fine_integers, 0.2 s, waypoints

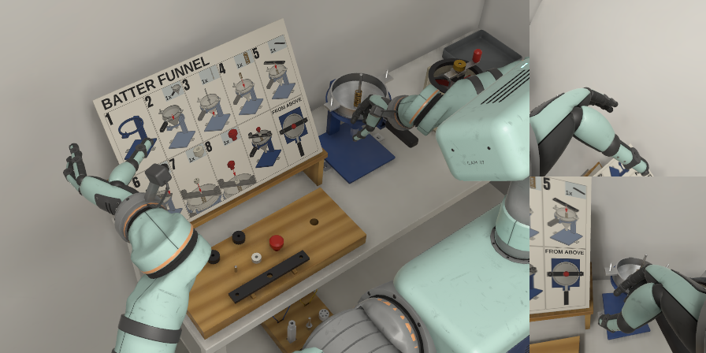R 502 -180 214, 31 45 -83, 83 -56 1, 22, tips 12 15 105, 13 63 106, 6 36 62. L 414 349 551, 82 -57 -5, -56 -82 14, 81, tips 13 10 103, 18 -89 104, 3 -89 105. Base. Camera -239 542 1230, 55 -37 -75, -57 -82 -1
50177,-17952,21396,-24497,-13125,-7464,2187,1249,1506,10451,1261,6305,10575,560,3601,6232,41352,34933,55100,19186,-4550,17408,8060,1268,1026,10333,1784,-8897,10428,342,-8946,10526,0,0,0

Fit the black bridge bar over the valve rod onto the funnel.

46139,-9649,17943,-22810,-15362,-6755,2183,1263,1478,10452,1283,6223,10572,560,3609,6200,41334,34970,55114,19170,-4572,17440,8060,1267,1024,10334,1784,-8896,10429,341,-8945,10527,-4,10,5
